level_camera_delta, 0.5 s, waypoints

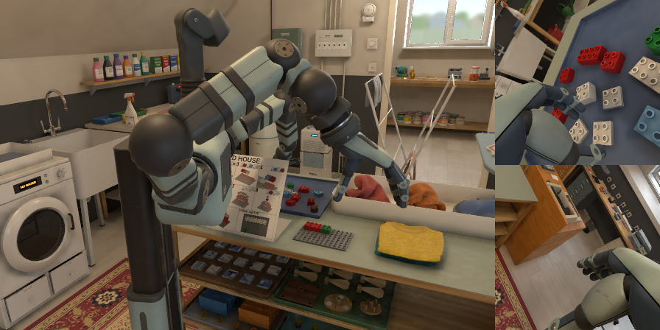R 196 259 600, 0 100 0, 99 0 -12, 81, tips 13 -10 103, 18 89 104, 3 90 105, -11 90 102. L 94 639 1637, -2 100 -1, 56 0 -83, 44, tips 13 -11 104, 20 -67 105, 6 -68 106, -8 -34 55. Base. Camera 701, -1 31 95, 100 2 0

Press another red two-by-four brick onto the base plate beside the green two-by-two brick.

R500500500500500500500 L398505562500465500501t500500500i500500500m500499500r500500500 B500500500
